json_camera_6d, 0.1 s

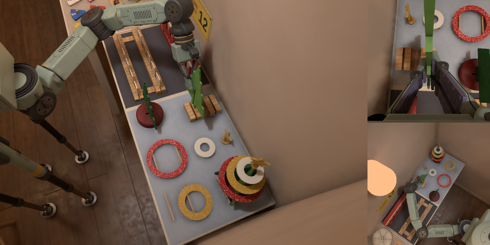R 28 -141 850, 17 82 54, -92 34 -22, 4. Base. Camera 859, 4 -45 -89
{"arm": {"position": [0.028, -0.141, 0.850], "rotation": [0.359, 0.462, -0.811, -0.917, 0.335, -0.215], "gripper": 0.004}, "base": [0.000, 0.000, 0.000]}

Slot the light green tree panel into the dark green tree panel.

{"arm": {"position": [0.017, -0.131, 0.817], "rotation": [0.495, 0.399, -0.772, -0.830, 0.480, -0.284], "gripper": 0.000}, "base": [0.000, 0.000, 0.000]}
